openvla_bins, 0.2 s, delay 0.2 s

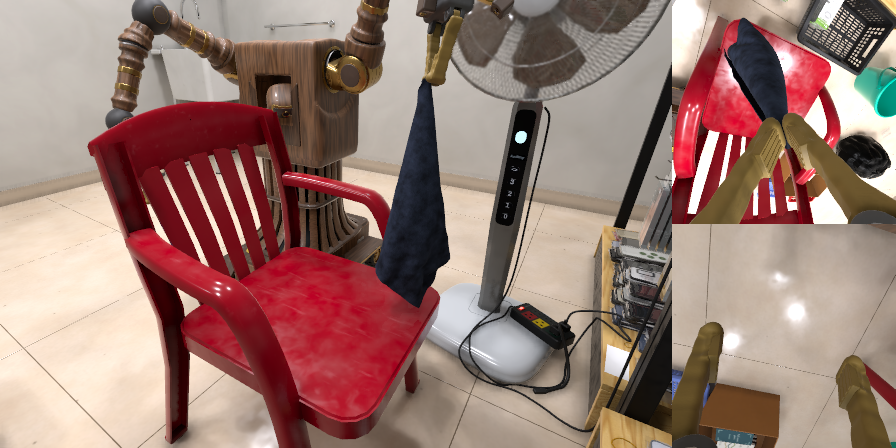R -577 -83 1066, 0 91 42, 83 23 -50, 100. L 158 -238 585, -15 97 20, 15 22 -96, 1. Camera 826, 0 -91 -42

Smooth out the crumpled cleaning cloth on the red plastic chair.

128 128 128 128 128 128 255 128 128 128 128 128 128 0
